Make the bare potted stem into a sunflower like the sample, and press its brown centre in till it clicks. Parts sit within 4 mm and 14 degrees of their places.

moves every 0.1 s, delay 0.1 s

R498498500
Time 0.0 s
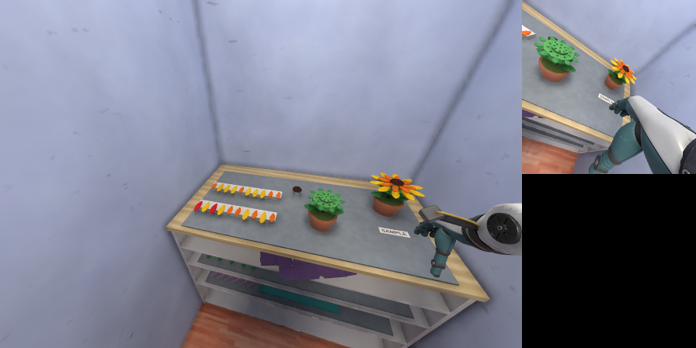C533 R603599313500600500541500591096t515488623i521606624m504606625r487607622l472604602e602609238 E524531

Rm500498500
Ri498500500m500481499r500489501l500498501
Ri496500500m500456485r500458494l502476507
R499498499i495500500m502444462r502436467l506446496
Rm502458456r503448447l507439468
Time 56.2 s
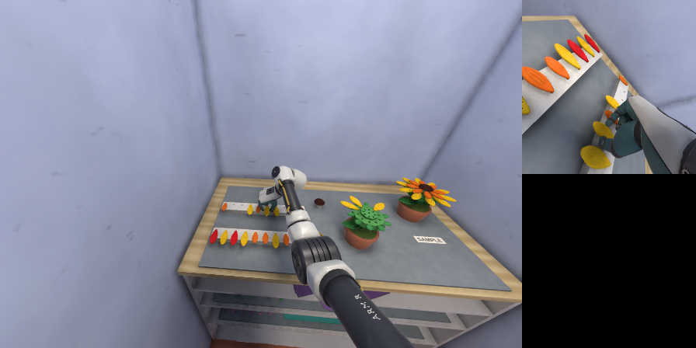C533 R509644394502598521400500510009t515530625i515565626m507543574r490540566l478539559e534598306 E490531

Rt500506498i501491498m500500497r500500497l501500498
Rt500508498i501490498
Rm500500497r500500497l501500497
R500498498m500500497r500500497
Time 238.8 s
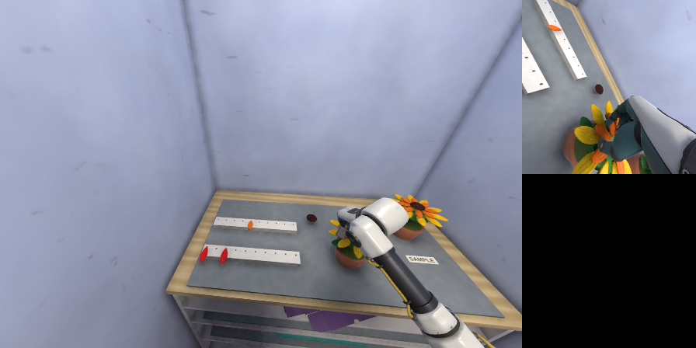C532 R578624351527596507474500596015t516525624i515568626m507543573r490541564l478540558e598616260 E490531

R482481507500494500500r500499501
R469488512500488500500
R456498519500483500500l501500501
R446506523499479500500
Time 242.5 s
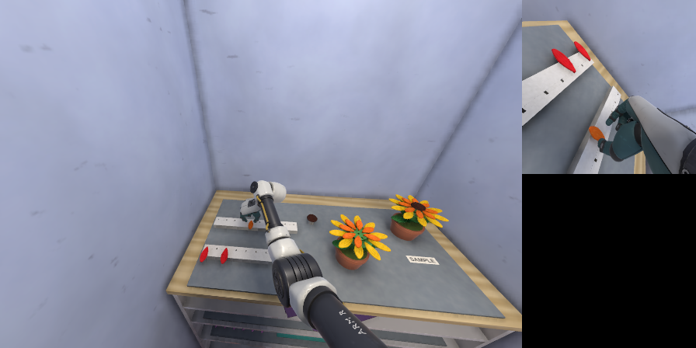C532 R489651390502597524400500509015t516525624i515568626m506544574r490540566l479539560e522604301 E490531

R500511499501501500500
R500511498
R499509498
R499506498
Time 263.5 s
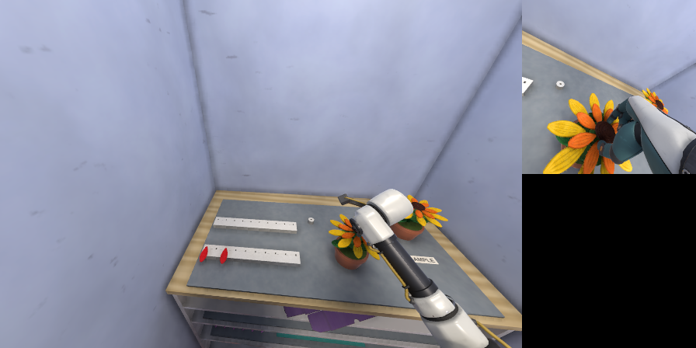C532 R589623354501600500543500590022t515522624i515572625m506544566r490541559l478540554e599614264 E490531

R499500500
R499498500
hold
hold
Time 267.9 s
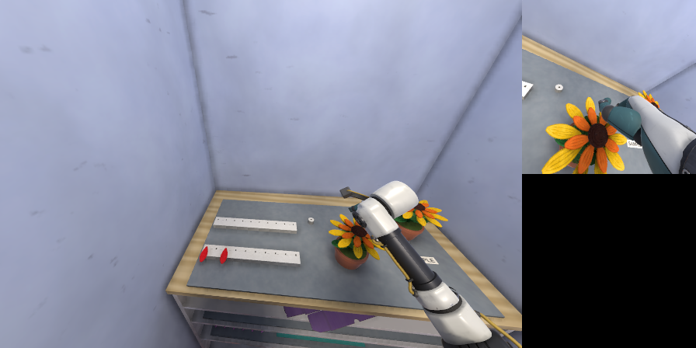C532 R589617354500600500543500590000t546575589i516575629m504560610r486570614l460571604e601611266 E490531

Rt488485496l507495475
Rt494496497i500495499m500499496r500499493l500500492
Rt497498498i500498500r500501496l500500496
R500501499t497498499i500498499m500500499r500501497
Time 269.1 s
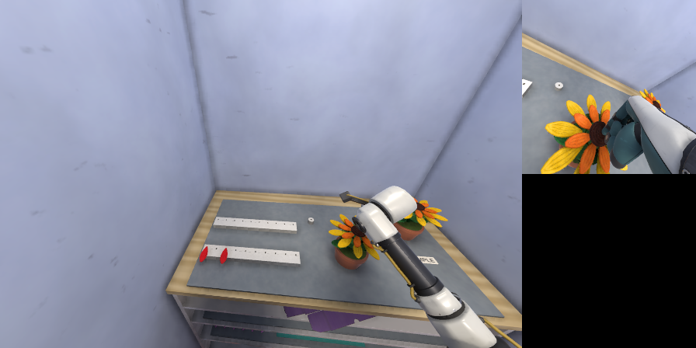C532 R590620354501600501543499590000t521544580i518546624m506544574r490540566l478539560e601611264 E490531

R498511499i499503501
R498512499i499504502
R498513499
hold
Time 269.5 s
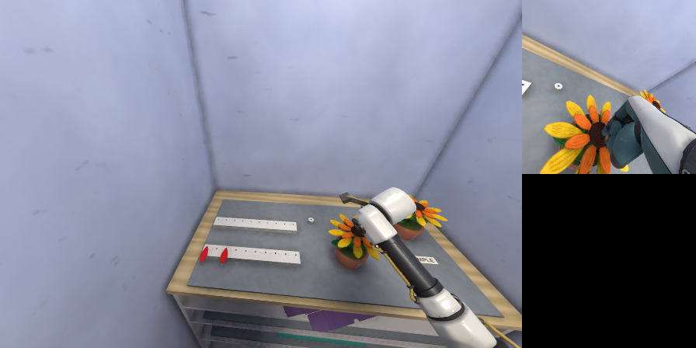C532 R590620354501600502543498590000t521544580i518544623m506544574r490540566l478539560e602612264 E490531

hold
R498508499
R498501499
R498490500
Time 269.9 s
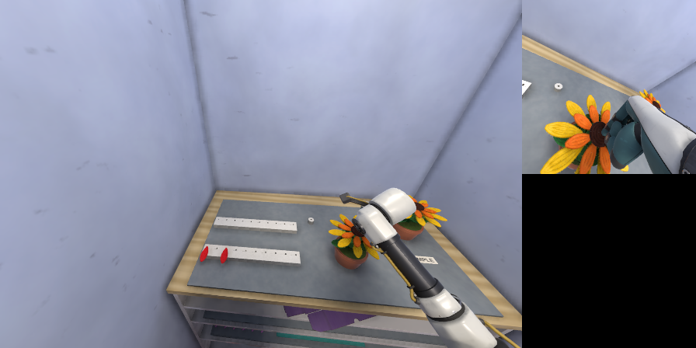C532 R590621355501600502543498590000t521544580i518544623m506544574r490540566l478539560e602612265 E490531

R500476501i499505502
R508461505500501499500i500503501
R517454508501501499500i500501500
R523450509501501499500i500499500
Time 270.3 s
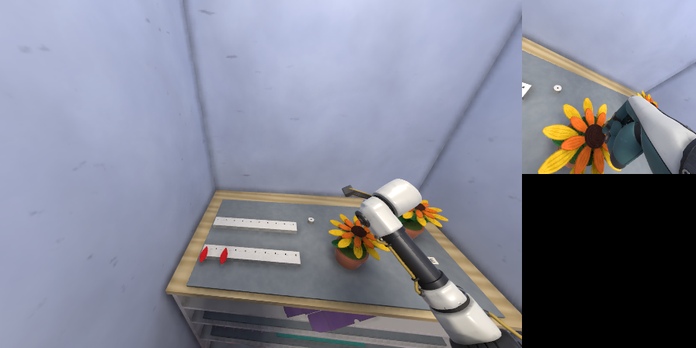C532 R591613354501600500543499590000t521544580i517550625m506544574r490540566l478539560e603607267 E490531

R524448507i500499500
R519450503i500499500
R514455499500499500500
R509463498500499501500
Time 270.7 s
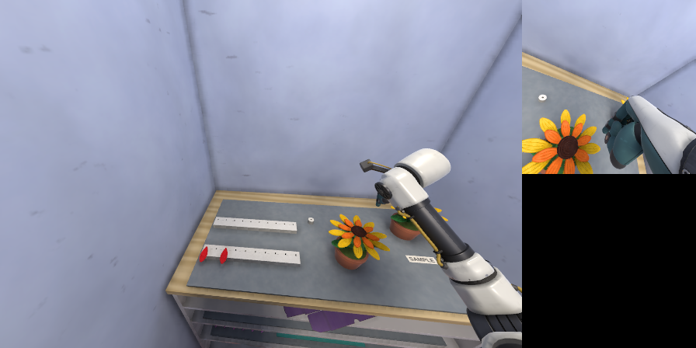C532 R600594357501600501544498590000t521544580i517549625m506544574r490540566l478539560e609594273 E490531

R506471497
R503480498
R501486498
hold
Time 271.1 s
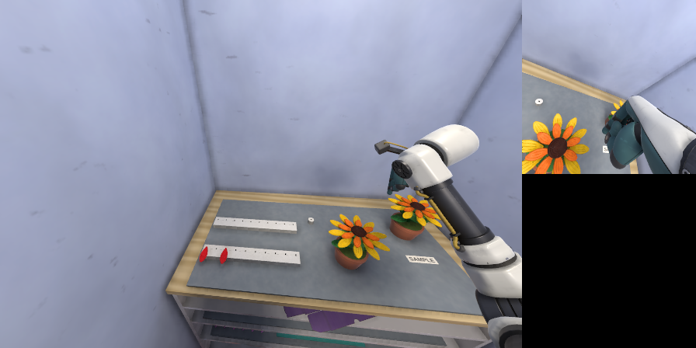C532 R604583356500600501543499590000t521544580i517548625m506544574r490540566l478539560e611588276 E490531

hold
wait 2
Rt500501508i499508502m500500504r500500501
Rt498492529i499527504m499503520r500498513l500498505
R499498500t496468542i500541503m498525542r499507537l500501526
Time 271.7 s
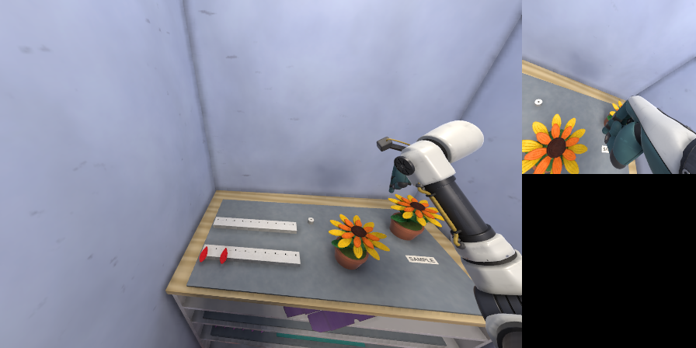C532 R604581356500600501543499590000t521544582i517549625m506543575r490540566l478539560e610588276 E490531

Rt495449534i504549498m498548544r497544553l497525546
Rt497454516i504535496m499557529r498561542l493555540
Rt498471501i502520496r499553518l493559518
Rt499488497i502509497m500520500r500524501l497542497
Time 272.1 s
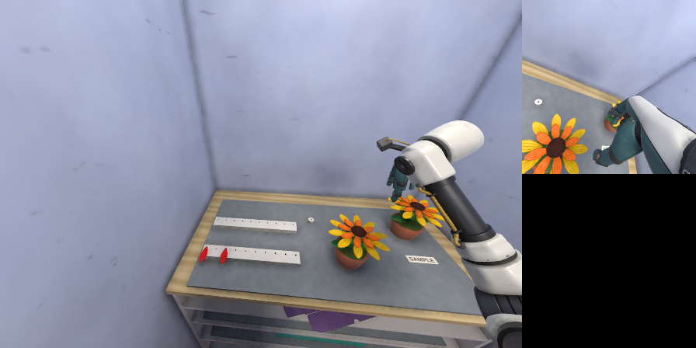C532 R604581356500600501543499590077t516499626i519597627m504586625r488575622l474560606e611588276 E490531

Ri501504499r500513498l500519493
Rl501509496
Rt500499500m500501500
hold
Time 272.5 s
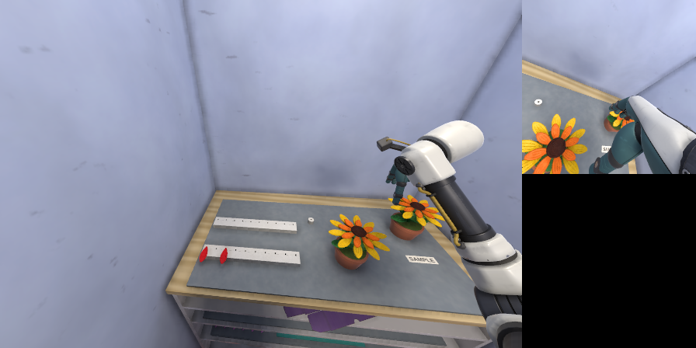C532 R604581356500600501543499590096t515488623i521605624m504606625r488605622l471603603e611588276 E490531

hold
hold
hold
hold
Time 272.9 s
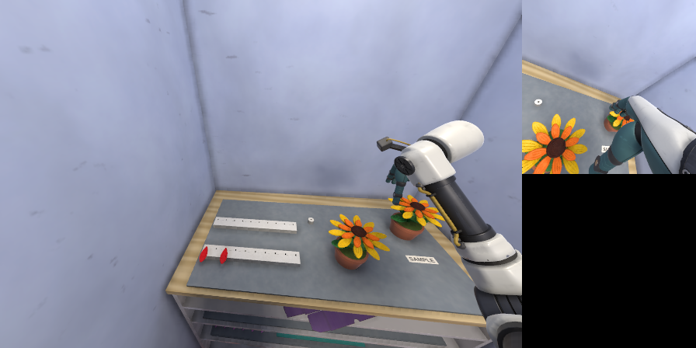C532 R604581356500600501543499590096t515487623i521606624m504606625r488606622l472603603e611587276 E490531

hold
hold
hold
hold
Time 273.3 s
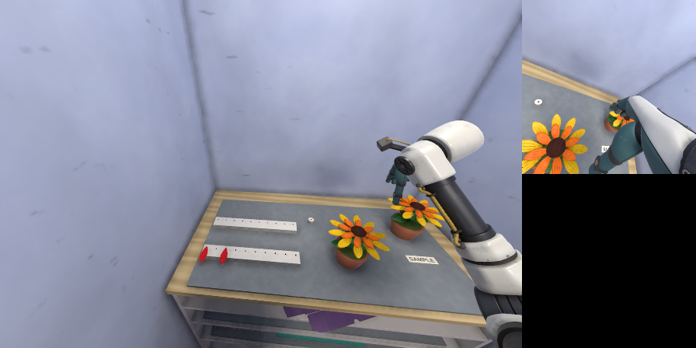C532 R604581356500600501543499590096t515487623i521606624m504606625r488606622l472603603e611588276 E490531

hold
hold
hold
hold
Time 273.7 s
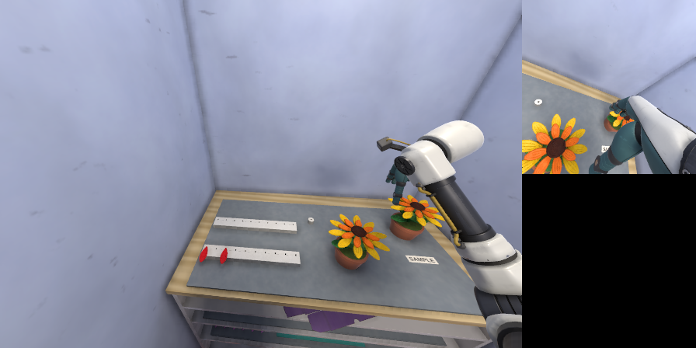C532 R604581356500600501543499590096t515487623i521606624m504606625r488606622l472603603e611588276 E490531

done
